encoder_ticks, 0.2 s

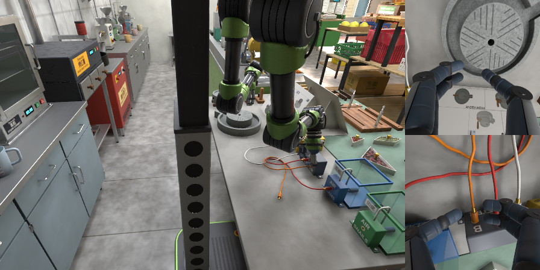R joints -44 14 73 -22 -108 -47, 418 72 78, 1 16 -99, 4 99 16, 30, tips 0 -24 130, 12 23 131, -12 23 131. L joints 54 -10 118 -23 -75 -145, 264 546 191, 0 0 -100, 0 100 0, 29, tips 0 24 145, 12 -22 147, -12 -22 147. Torso joints 741. Base. Camera -148 -756 764, 8 85 -52, 99 -10 -1
1549,2208,2874,1799,817,1515,30,0,-24,130,12,23,131,-12,23,131,2667,1939,3385,1789,1195,398,29,0,24,145,12,-22,147,-12,-22,147,741,0,0,2048

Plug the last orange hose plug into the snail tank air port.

1547,2086,3045,1904,764,1773,30,0,-24,130,12,23,131,-12,23,130,2666,1939,3385,1789,1195,399,29,0,24,145,12,-22,147,-12,-22,147,741,0,0,2048
